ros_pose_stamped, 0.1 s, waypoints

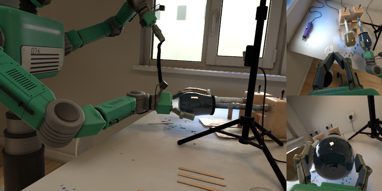R 690 21 869, 100 10 0, 8 -81 -57, 108. L 544 288 1127, 60 -1 -80, 17 -98 14, 2. Camera 602 -862 1052, -11 98 -18, 99 12 5
right_pose: {position: {x: 0.6896, y: 0.0214, z: 0.8695}, orientation: {x: -0.684, y: 0.179, z: -0.663, w: 0.246}}
right_gripper: {position: 0.1079}
left_pose: {position: {x: 0.5441, y: 0.2883, z: 1.1266}, orientation: {x: 0.942, y: 0.104, z: 0.316, w: 0.038}}
left_gripper: {position: 0.0024}

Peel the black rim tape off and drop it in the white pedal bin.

right_pose: {position: {x: 0.6598, y: 0.0177, z: 0.8695}, orientation: {x: -0.685, y: 0.174, z: -0.665, w: 0.241}}
left_pose: {position: {x: 0.4882, y: 0.3318, z: 1.0966}, orientation: {x: 0.945, y: 0.107, z: 0.307, w: 0.033}}
left_gripper: {position: 0.0000}
